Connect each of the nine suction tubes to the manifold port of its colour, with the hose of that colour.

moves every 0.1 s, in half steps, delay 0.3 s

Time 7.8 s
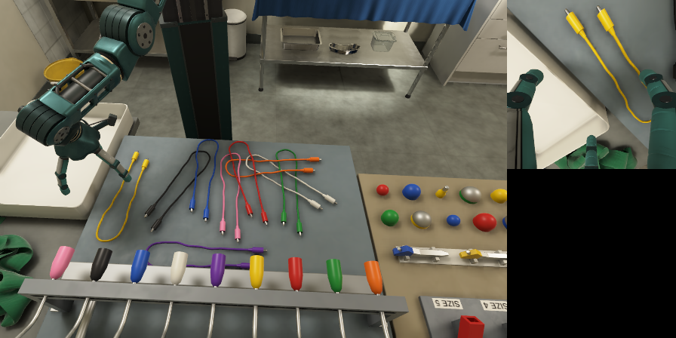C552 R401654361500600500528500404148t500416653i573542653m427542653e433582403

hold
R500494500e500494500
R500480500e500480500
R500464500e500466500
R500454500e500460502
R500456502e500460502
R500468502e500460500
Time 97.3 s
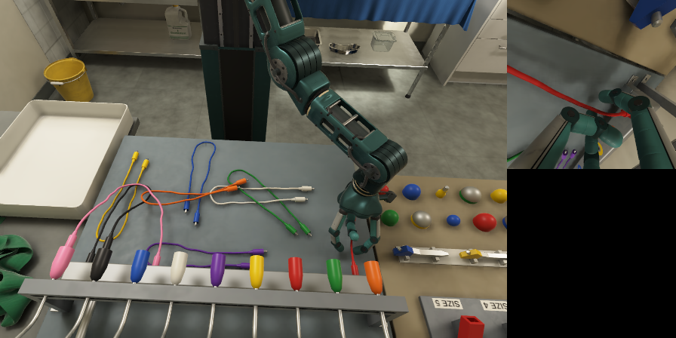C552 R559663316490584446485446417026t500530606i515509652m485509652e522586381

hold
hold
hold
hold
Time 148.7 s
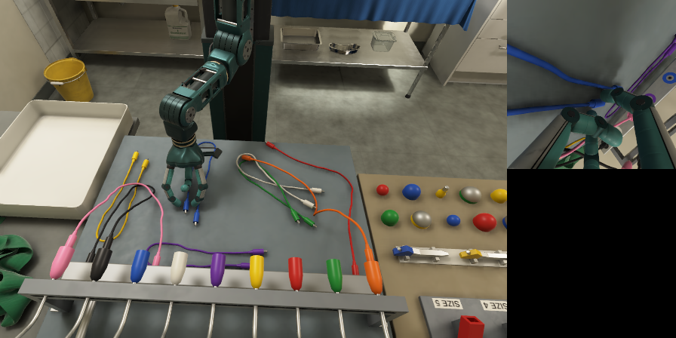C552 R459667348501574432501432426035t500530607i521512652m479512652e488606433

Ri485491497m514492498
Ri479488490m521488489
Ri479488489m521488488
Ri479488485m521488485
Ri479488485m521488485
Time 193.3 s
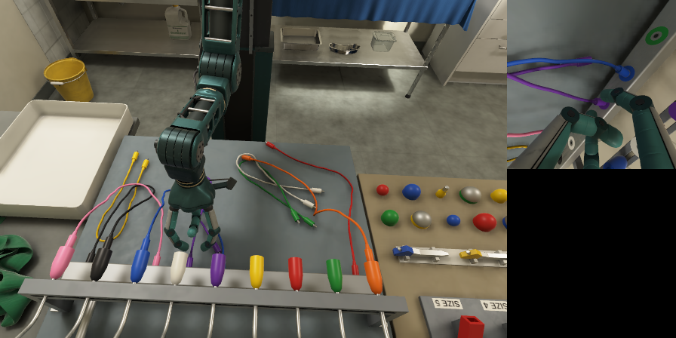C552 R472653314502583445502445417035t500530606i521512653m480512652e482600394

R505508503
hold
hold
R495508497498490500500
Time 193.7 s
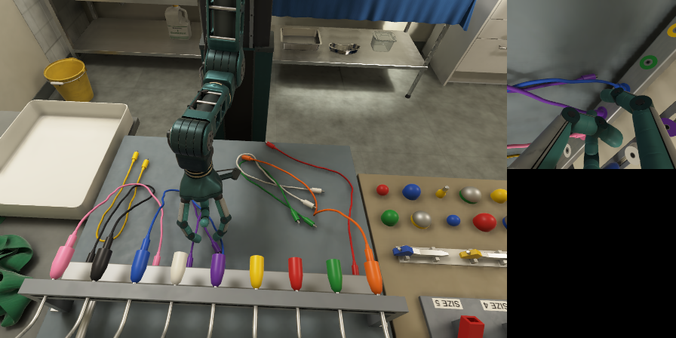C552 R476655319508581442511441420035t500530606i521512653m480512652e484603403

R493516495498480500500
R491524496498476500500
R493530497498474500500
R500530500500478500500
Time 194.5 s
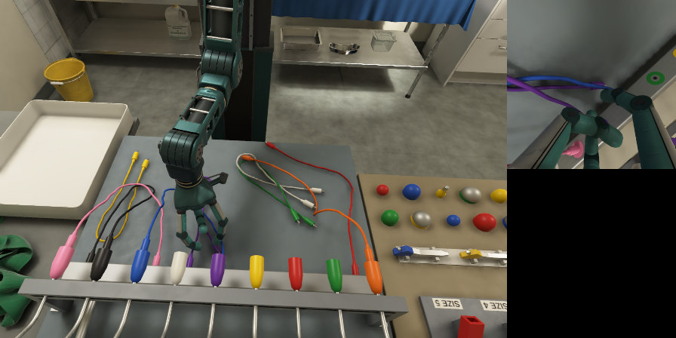C552 R475662318521580444528440425035t500530606i521512653m480512652e483603401

R511524502
R504516501
hold
R500502502502498500500
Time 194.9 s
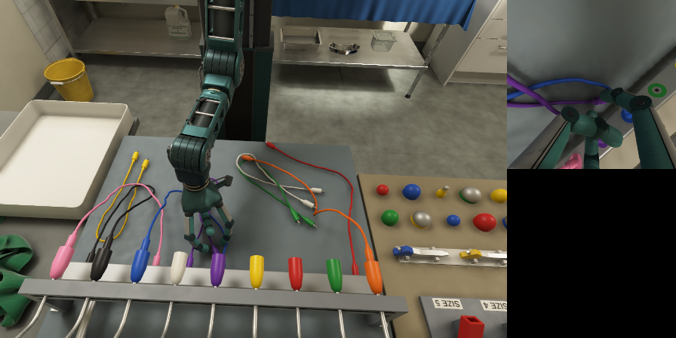C552 R479666319522580444529440426035t500530606i520512652m479512652e484603403

hold
hold
R502502487500504500500
R504502475500506500500
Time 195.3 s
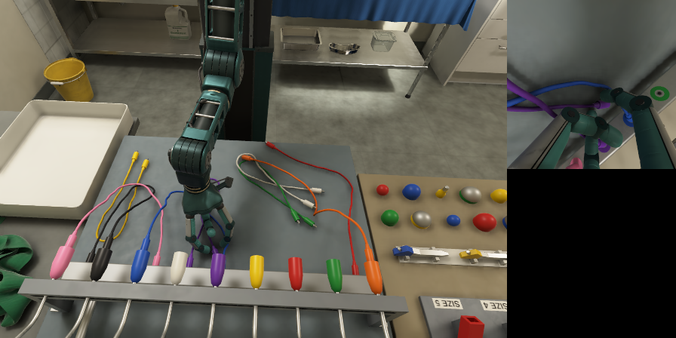C552 R479667319522580444530440426035t500530606i520512652m479512652e484603402

R504500479500504500500
hold
R499500492
hold
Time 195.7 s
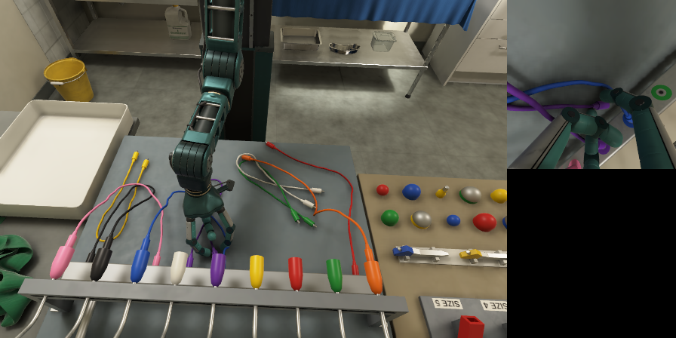C552 R479667316521580444528440425033t500530606i520512652m481511652e484602400

Ri501501501m498501501
Rm508495501
Ri485492498m521488489
Ri484491496m521488486
hold
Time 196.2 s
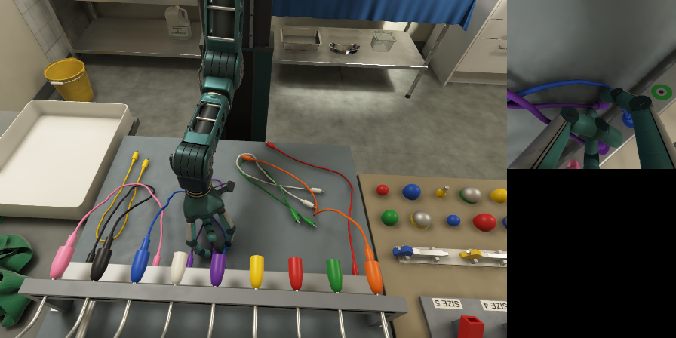C552 R479667316521580444528440425033t500530606i520512652m481511652e484602399

Ri491494496m507497494
Rm506497496
R498504500i493496497
hold
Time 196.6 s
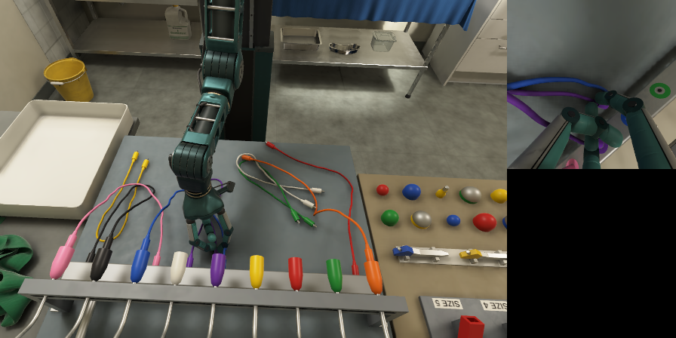C552 R480667315521580443528439426013t500530606i512507652m500500641e483602399

hold
hold
Ri512507500m489506510
Ri511506498m480512512
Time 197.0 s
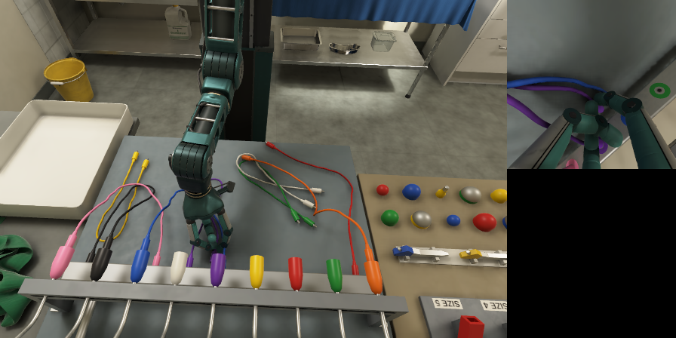C552 R480667315521580443528439425014t500530606i511506652m502499640e483602399

Ri511506498m479512511
Ri507504500m482510508
Ri502501502
Ri500500503
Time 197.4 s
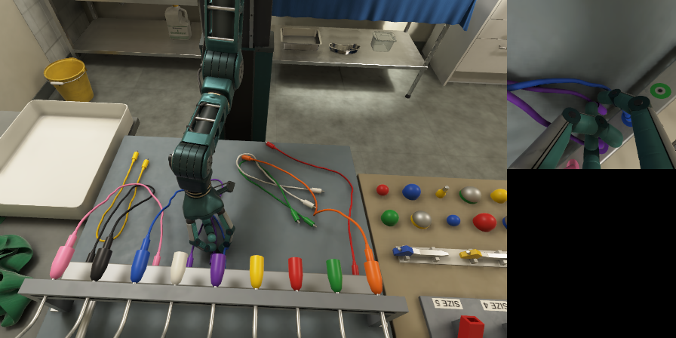C552 R479667316521580444528440425022t500530606i518511650m495503646e483602399

hold
Ri499499501
hold
hold
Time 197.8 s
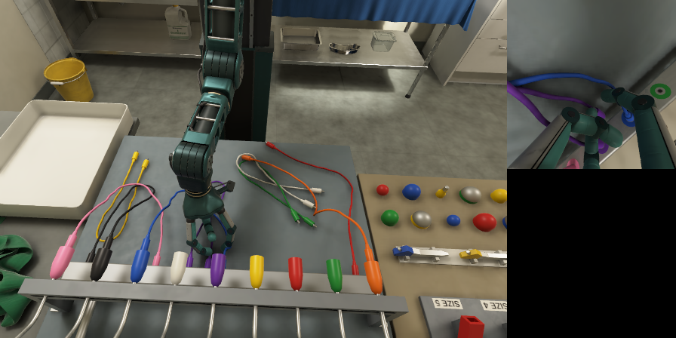C552 R480667316521580443528440425031t500530606i521512652m485509650e484602399

hold
R500504498
R499506504
R499506516
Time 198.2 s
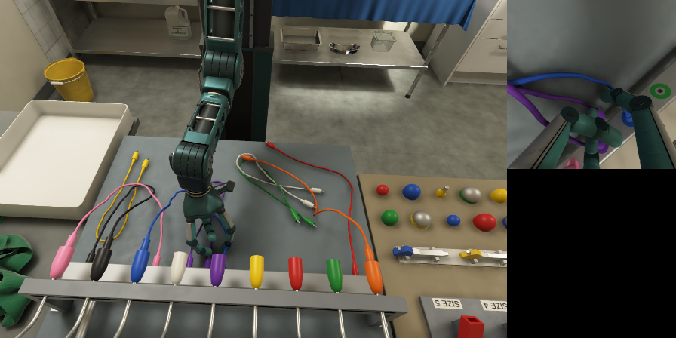C552 R480667316521580443528440425030t500530606i520511652m485509650e484602399

R500506531
R500504543
R499504549
R499504551
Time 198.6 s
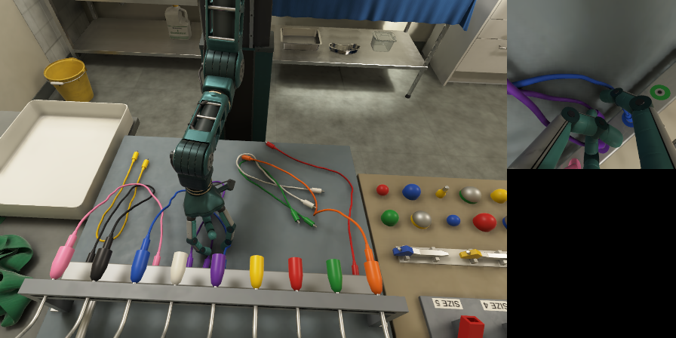C552 R480667318521579443528439426034t500530606i520511652m480511652e484603401

R500504547
R502504530
R501504514
hold
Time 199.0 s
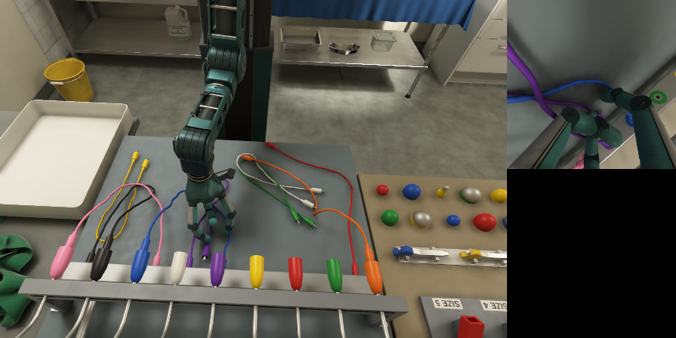C552 R479667327521579443528439426036t500530606i520512652m477513653e485605410

hold
R501496504502502500500
R500490502502506500500
R497484496502510500500
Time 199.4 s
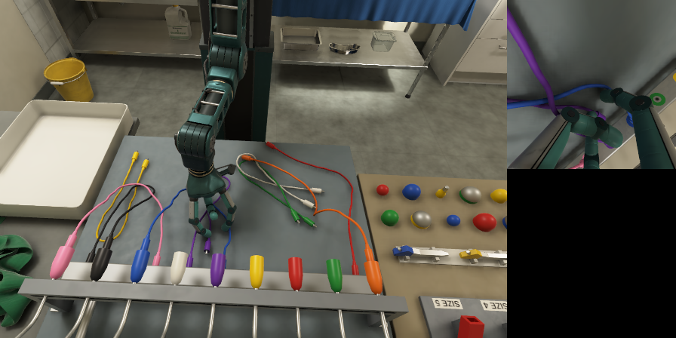C552 R479667329521579443528439426036t500530606i520512652m477513653e486605413

R494482491500516498500
R491486485500520498500
R489492482500520500500
R489496482500518500500
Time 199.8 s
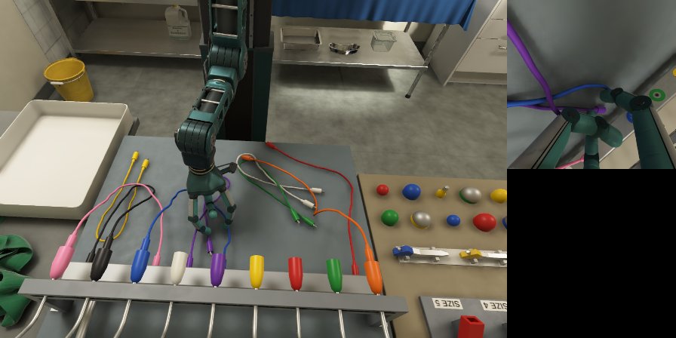C552 R479665329518580443524440424035t500530606i520512652m479512652e486605414

R491500485500514500500
R494500491500508500500
hold
hold
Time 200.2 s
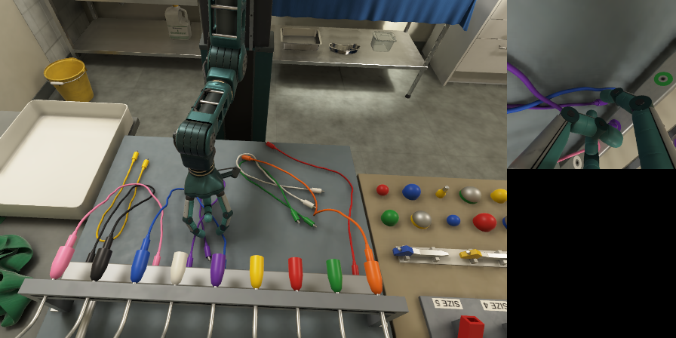C552 R476663325510580441512440421034t500530606i520512652m480512652e485605411

hold
R502488498500502500500
R503478493500504500500
R505476483500506500500
R507480472500508500500
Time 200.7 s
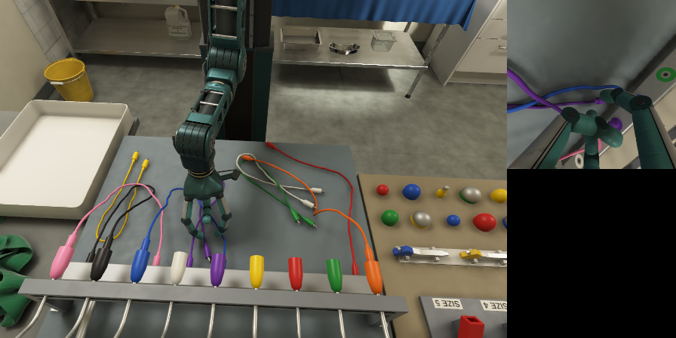C552 R476663325508580440510440421034t500530606i520512652m480511652e485605410

R506488464500506500500
R503500463500504500500
R499518474500504500500
R496534489
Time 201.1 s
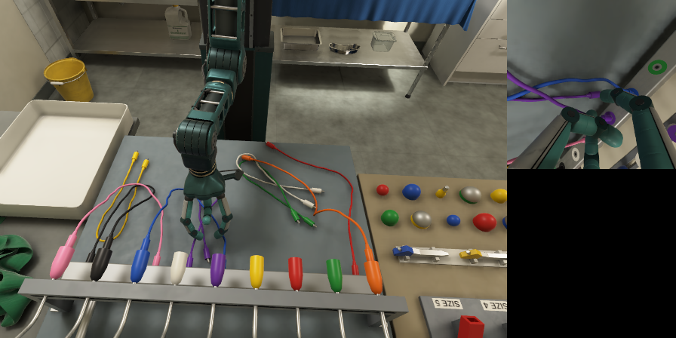C552 R477659321505580440507440421034t500530606i520512652m480511652e485604407

R492536499500496500500
R489534506500494500500
R492528510502496500500
R494526509504498499500
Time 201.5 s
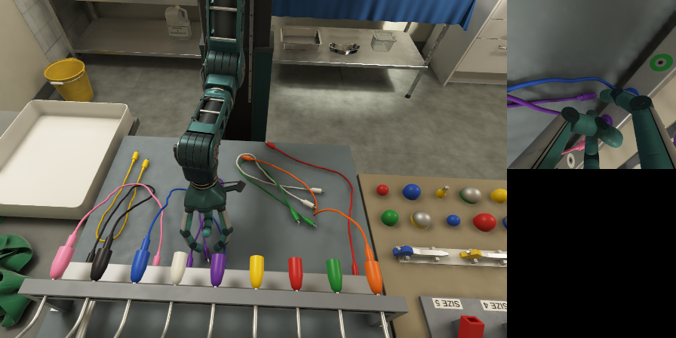C552 R477662315504580440505440420034t500530606i520512652m480512652e485603401

hold
hold
hold
hold
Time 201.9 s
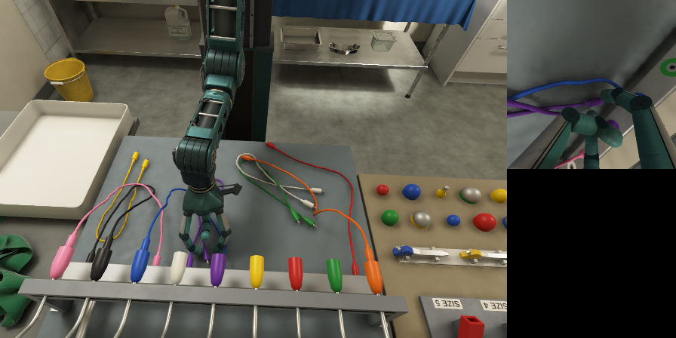C552 R476666316506579439508439421035t500530606i521512652m479512652e484603402

R502498502
R506490501
R515490495502496498500
R521494490500492498500
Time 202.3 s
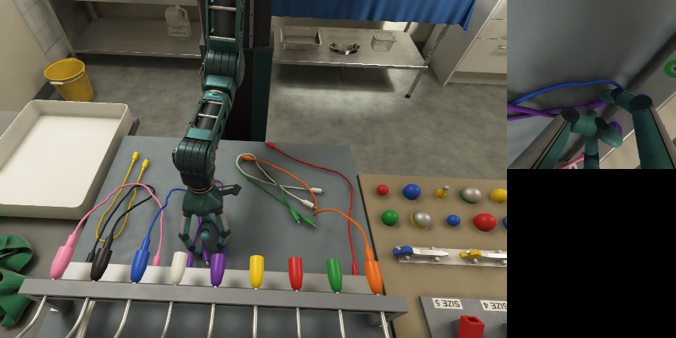C552 R475666316506579439508439421035t500530606i521512652m480512652e484603402

R502498489500492500500
R482502493500494500500
R480510493500496500500
R485518495
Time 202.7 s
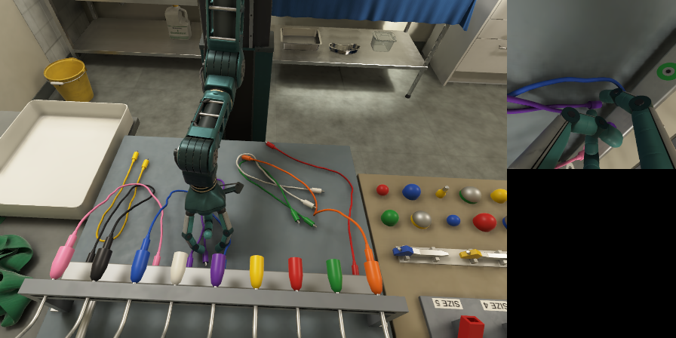C552 R478665316507580440509440421033t500530606i519511652m481511652e485603402

R489516498
hold
hold
hold
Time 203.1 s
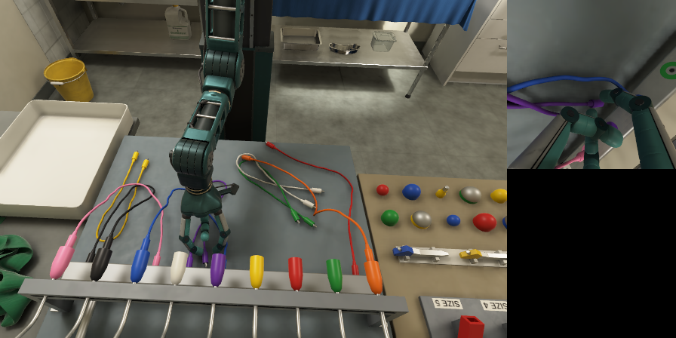C552 R475666315509579440512439422032t500530606i520511652m483510651e484602400

R498510502
R501510506
R501510506
hold
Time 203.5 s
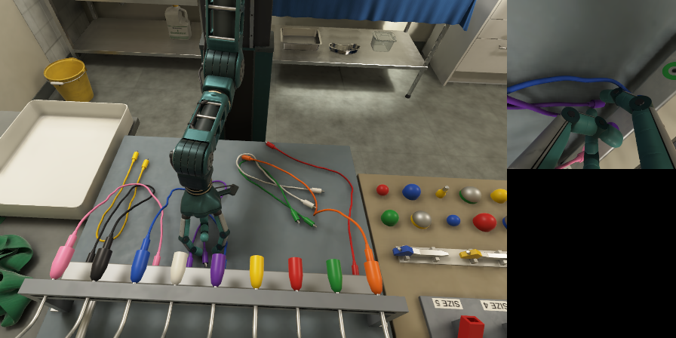C552 R475666315508579439513439422032t500530606i520511652m483510651e484602400

hold
hold
Ri491495500m509495501
Ri479488489m520488489
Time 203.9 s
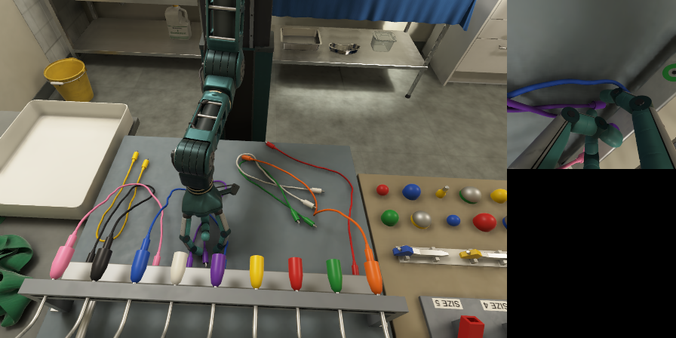C552 R476666316508579439513439422033t500530606i520511652m482511651e484603401

Ri478488487m522487486
Ri481489487m521488485
Ri480488484m520488484
Ri480488484m520488484
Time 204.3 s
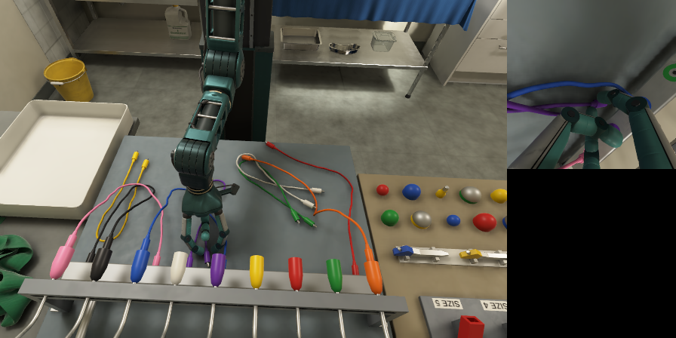C552 R475667316508579440512439422021t500530606i512507651m489507651e484603401

hold
hold
hold
R498488502
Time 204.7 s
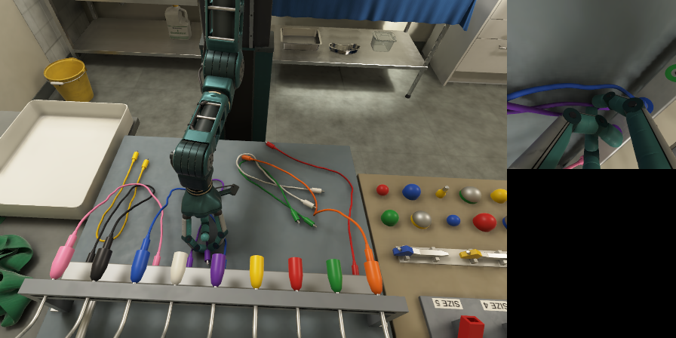C552 R475667316509580440512440421017t500530606i509505648m492505648e484603401

R499474508500496500500
R504460522500488500500
R508454535502478500500
R512462541502470500500
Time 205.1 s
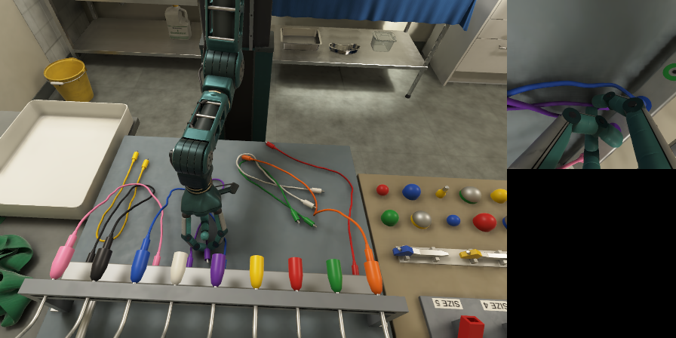C552 R475665317509580441512440421017t500530606i509505648m492505648e484603401

R514476542502464500500
R517488538502462500500
R518494531500464502500
R520500529502464502500
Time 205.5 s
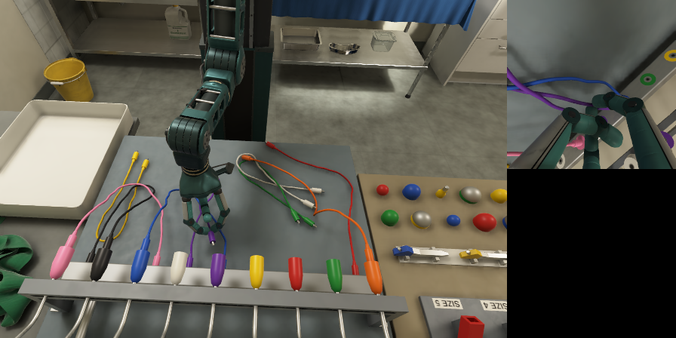C552 R478657324520580444527441424017t500530606i509505648m492505648e484604407

R521504525502462502500
R522506520502462500500
R524510520500462500500
R524514520500464502500
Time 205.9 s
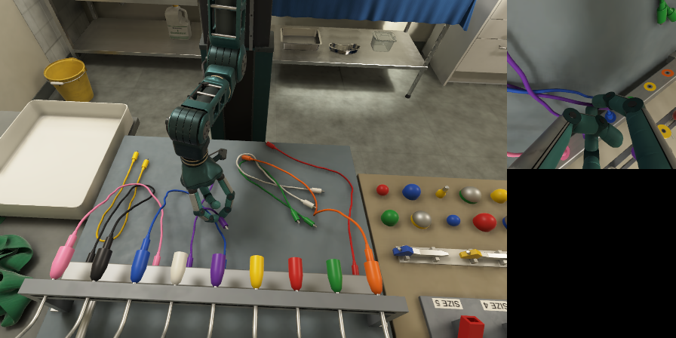C552 R482656332534581453547442434017t500530606i509505648m492505648e485605411

R526520518500464502500
R527534515500468500500
R525544512500476500500
R516538507500484500500
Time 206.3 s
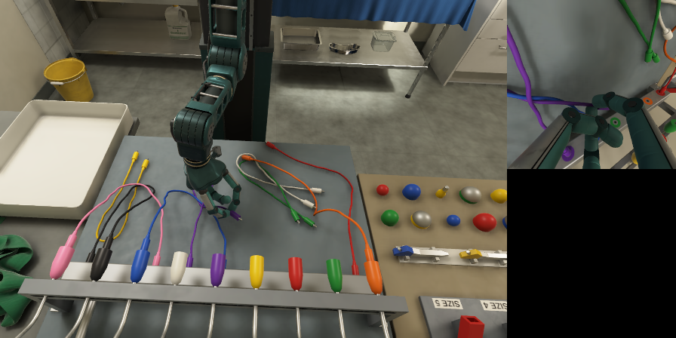C552 R488659336545582465565443450017t500530606i509505648m492505648e486605412

R507522503
R502508500500498500500
hold
hold
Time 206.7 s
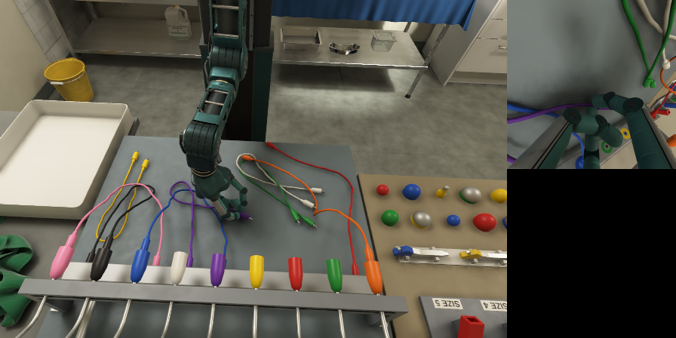C552 R492667339550582473572443461017t500530606i509505648m492505648e486605413

R500500500
Ri497498496m504498496
Ri511506498m489506498
hold
Ri511506498m489506498
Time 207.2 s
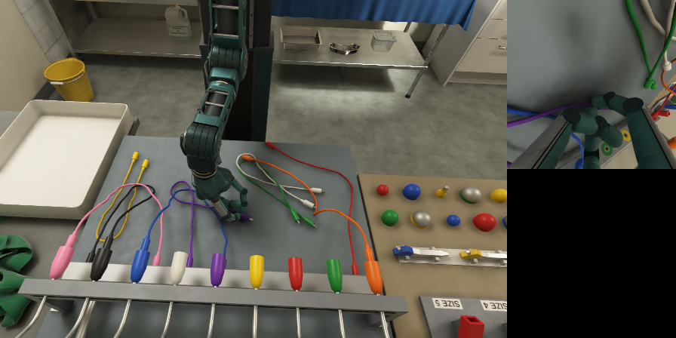C552 R492667339550582473572443461017t500530606i509505648m492505648e486605412

Ri510506502m490506502
Ri504502505m496502505
Ri499499505m501500505
Ri497498504m502499504
